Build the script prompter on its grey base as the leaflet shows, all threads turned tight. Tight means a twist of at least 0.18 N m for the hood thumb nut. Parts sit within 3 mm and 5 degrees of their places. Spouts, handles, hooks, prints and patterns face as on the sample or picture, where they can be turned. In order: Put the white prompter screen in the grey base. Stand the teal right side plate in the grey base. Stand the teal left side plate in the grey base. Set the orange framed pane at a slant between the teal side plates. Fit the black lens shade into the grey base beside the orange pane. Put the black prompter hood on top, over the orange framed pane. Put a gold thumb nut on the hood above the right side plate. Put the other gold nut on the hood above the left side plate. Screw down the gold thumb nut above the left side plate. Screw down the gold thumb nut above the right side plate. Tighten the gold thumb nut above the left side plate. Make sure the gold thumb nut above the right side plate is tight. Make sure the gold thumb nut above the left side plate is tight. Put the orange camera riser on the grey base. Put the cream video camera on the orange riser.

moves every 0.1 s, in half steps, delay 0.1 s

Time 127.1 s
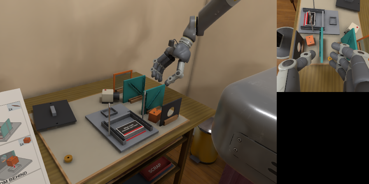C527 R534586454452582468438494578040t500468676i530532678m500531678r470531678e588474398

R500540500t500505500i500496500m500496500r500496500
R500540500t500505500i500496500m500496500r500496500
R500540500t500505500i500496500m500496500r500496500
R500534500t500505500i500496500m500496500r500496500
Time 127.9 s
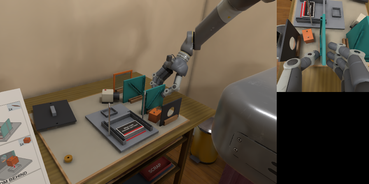C527 R534600454452582468438494578020t500478676i530523678m500521678r470522678e587484400

Rt500505500i500496500m500496500r500496500
R500500500t500505500i500496500m500496500r500496500
Rt500505500i500496500m500496500r500496500
Rt500505500i500496500m500496500r500496500
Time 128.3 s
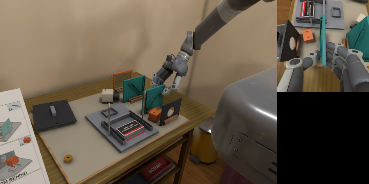C527 R534600454452582468438494578008t500485676i530517678m500516678r470517678e587484400

Rt500505500i500496500m500496500r500496500
Rt500500499i500496500m500501500r500499500
Rt500506497i500498499m500497499r500498499
Rt500517492i500493497m500491497r500492497
Rt500527485i500488494m500486494r500487494
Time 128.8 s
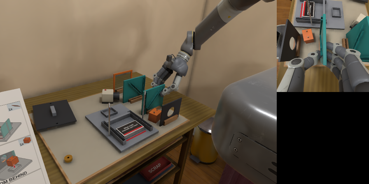C527 R534600454452582468438494578003t500487676i530514678m500514678r470514678e587484400

R500496500t500528484i500486494m500485494r500486494
R500476500r500486494
R500450500t500527485m500485494e510464493
R498422499e512444487
